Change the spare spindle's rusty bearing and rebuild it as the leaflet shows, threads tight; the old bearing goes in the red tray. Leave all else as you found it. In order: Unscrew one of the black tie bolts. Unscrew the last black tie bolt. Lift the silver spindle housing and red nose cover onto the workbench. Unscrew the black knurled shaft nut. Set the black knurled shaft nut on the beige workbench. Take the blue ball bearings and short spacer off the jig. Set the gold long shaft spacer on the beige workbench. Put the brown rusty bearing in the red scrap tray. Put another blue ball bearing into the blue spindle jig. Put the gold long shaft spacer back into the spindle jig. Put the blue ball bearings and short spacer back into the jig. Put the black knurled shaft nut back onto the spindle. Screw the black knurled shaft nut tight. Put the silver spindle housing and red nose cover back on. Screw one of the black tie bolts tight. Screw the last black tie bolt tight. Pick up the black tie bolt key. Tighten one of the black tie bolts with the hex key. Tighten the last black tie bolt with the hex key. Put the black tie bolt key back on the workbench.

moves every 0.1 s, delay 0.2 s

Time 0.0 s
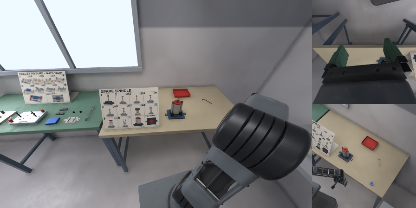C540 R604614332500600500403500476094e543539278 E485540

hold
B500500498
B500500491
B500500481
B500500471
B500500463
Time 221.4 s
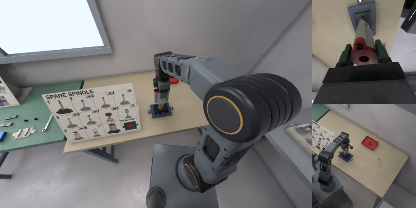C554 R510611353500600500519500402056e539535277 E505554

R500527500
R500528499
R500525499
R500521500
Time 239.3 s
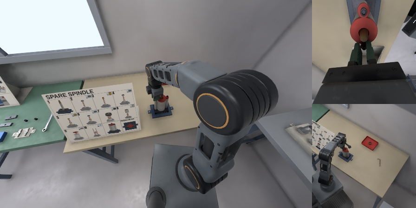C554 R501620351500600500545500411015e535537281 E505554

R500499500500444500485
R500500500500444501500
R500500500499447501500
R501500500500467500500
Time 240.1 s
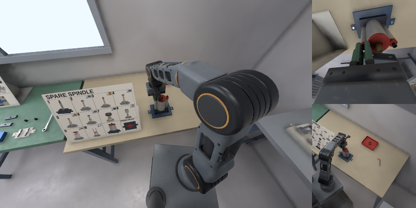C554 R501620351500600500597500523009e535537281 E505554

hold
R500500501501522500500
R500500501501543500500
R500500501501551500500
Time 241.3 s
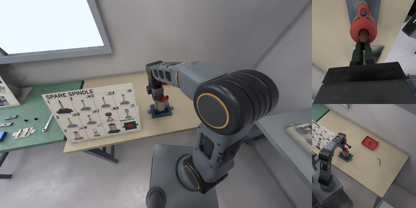C554 R501620351500600500526500404009e535537281 E505554

R500500501500551499500
R500500501501551500500
R500500501501552500500
R500500501501551500500
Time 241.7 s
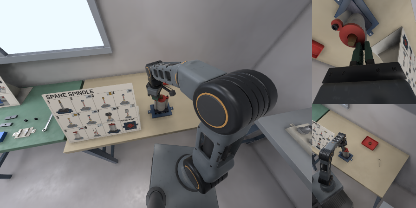C554 R501620351501600499452500412009e535537281 E505554

R500500500500551500500
R499500500500552500500
R499500500500551500500
R500500500501550500500
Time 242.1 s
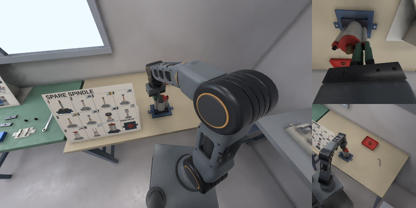C554 R501620351500600500408500461009e535537281 E505554

R500500501501551500510
R500500501500552500507
R500500501500544500500
R500500500500507500500
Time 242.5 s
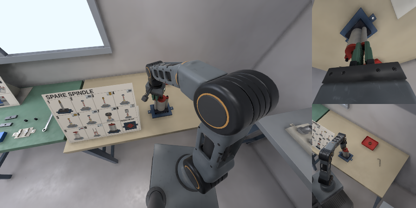C554 R501620351500600500410500544009e535537281 E505554

R500500499500467500500
R500499500500447500500
R500500500500443500500
R500500500500444500500
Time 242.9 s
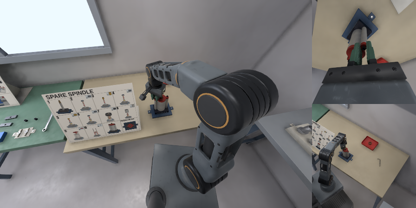C554 R501620351500600500407500537016e535537281 E505554

R500500500499444500500
R500500500499444500500
R500500500500444500500
R500500500500443500500
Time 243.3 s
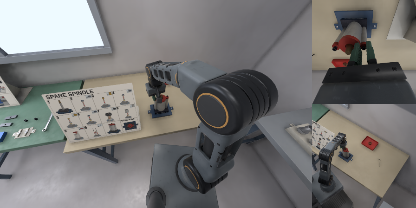C554 R501620351500600500410500456016e535537281 E505554

R500500500500444500500
R500500500500444500500
R500500500500444500500
R500500500499444500500
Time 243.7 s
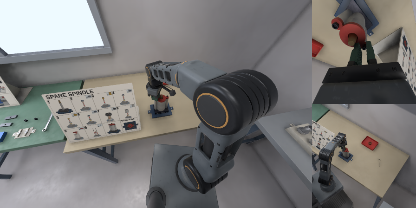C554 R501620351500600500473500404016e535537281 E505554

R500500500499443500500
R500500500500443500500
R500500500500444500500
R500499500500444500500
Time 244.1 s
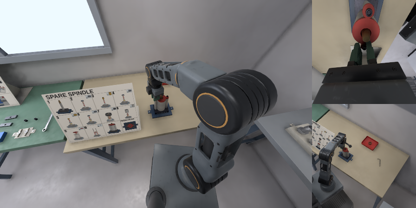C554 R501620351500600500553499415016e535537281 E505554

R500499500499443500485
R501500500499444501500
R501500500500447501500
R500500500500467500500
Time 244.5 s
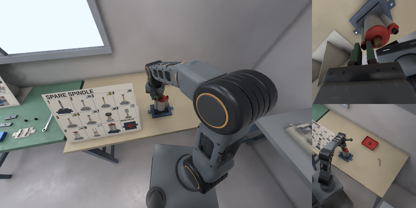C554 R501620351501600500599499483016e535537281 E505554

R500500500500488500500
R500500500
hold
R500500500500501500500
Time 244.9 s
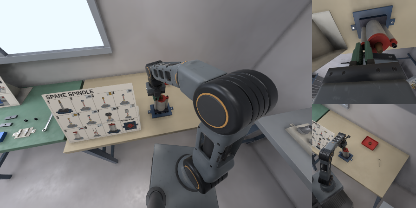C554 R501620351500600500597500524009e535537281 E505554

hold
hold
R500500500500523500500
R500500500500547500500
R500500500500556500500
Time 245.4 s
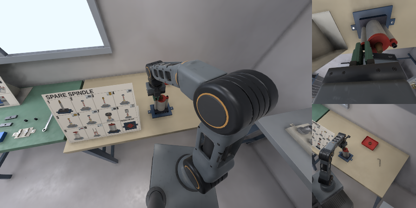C554 R501620351500600500598500519009e535537281 E505554

R499500500500555500500
R499500500501556499500
R499500500501557499500
R499500500500556500500
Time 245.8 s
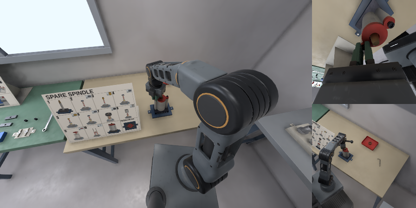C554 R501620351500600500581500441009e535537281 E505554

R499500500500555501500
R499500500500556500500
R499500500500557500500
R499500501501556500500
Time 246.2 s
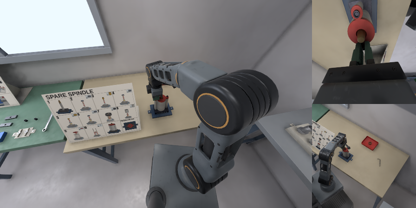C554 R501620351500600500511500401009e535537281 E505554

R499500501501555500500
R499500501501557500500
R499500501500557500500
R499500501500557500500
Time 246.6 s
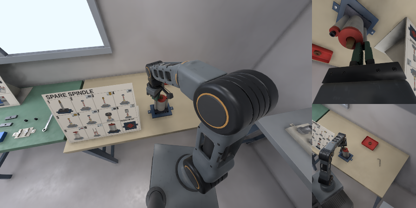C554 R501620351501600500434500425009e535537281 E505554

R499500501501556500500
R499500501501556500500
R499500501501556500510
R500500501501555500506
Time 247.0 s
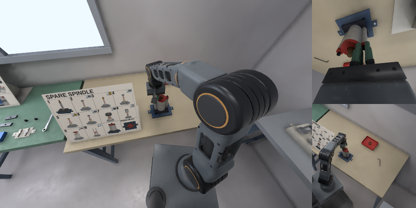C554 R501620351500600499401500490009e535537281 E505554

R500500501500549500500
R500500501500510500500
R500500500500468500500
R500500499500447500500
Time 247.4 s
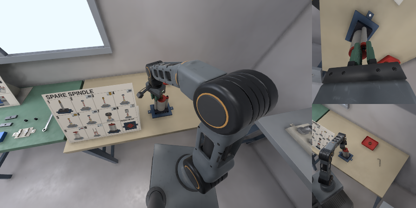C554 R501620351500600499424501565015e535537281 E505554

R500500500500444500500
R500500500500444500500
R500500500499443500500
R500500500499443500500
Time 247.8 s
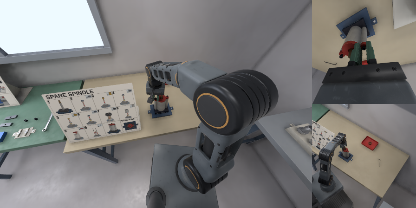C554 R501620351501600500400501496015e535537281 E505554

R500500501500443500500
R500500500500444501500
R500500500500443500500
R500500500500443500500
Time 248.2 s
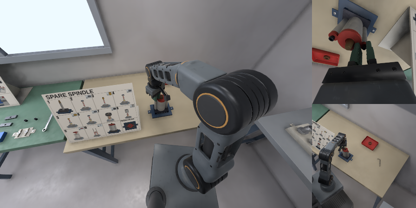C554 R501620351500600500436500423015e535537281 E505554

R500500500499444500500
R500500500499444500500
R500500500500444500500
R500500500500443500500
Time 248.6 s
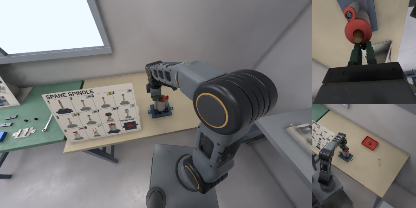C554 R501620351500600500505500400015e535537281 E505554

R500500500500444500500
R500500500500444500500
R500499500500443500485
R501499500499443500500
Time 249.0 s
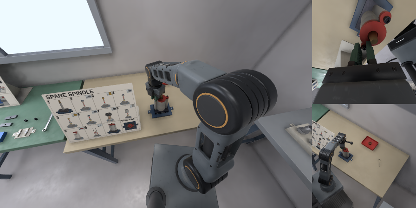C554 R501620351501600500583499444015e535537281 E505554

R501500500499448500500
R500500500500467501500
R500500500500488501500
R500501500500498500500
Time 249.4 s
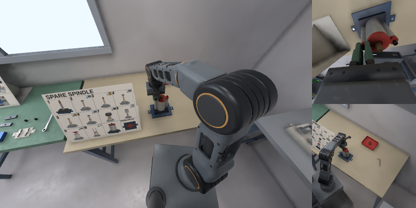C554 R501620351501600500598499519008e535537281 E505554

hold
hold
hold
R500501500500522500500
R500501500500543500500
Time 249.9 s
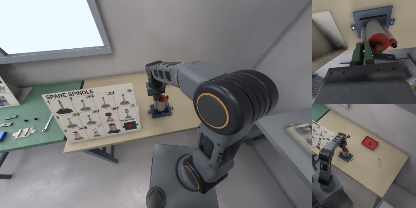C554 R501620351500600500597500524008e535537281 E505554

R500501500500551500500
R500501500500551500500
R499501500500552500500
R499501500500552500500
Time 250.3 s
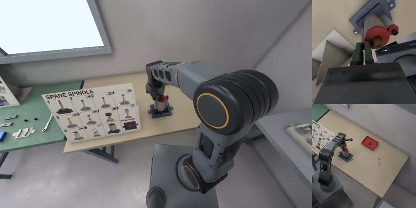C554 R501620351500600500594500466008e535537281 E505554

R499501500500552500500
R499501500500551500500
R499501500500552500500
R499501500500552500500
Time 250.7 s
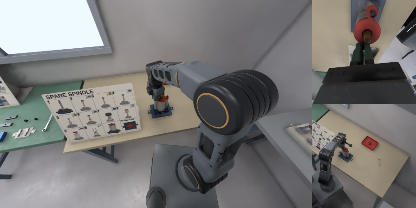C554 R501620351500600500545500410008e535537281 E505554

R499501500500552500500
R499501501500552499500
R499501501500552499500
R499501501501552500500
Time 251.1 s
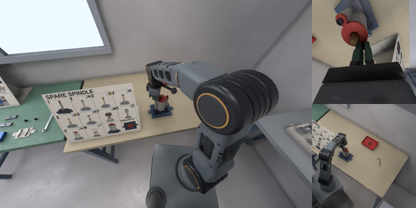C554 R501620351500600500470500405008e535537281 E505554

R499501501501553500500
R499501501501552500500
R499501501501551500500
R499501501501552500500
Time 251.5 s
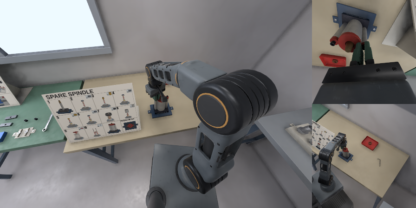C554 R501620351501600500412500452008e535537281 E505554

R499501501501552500500
R499501501501552500510
R500501501501552500507
R500501501500544500500
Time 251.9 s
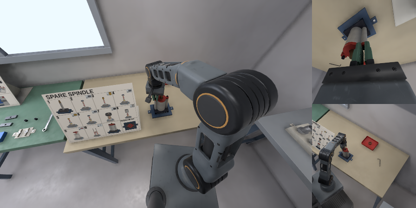C554 R501620351501600500403501526008e535537281 E505554

R500501501500508500500
R500501501500468501500
R500501500500448501500
R500499500500444500500
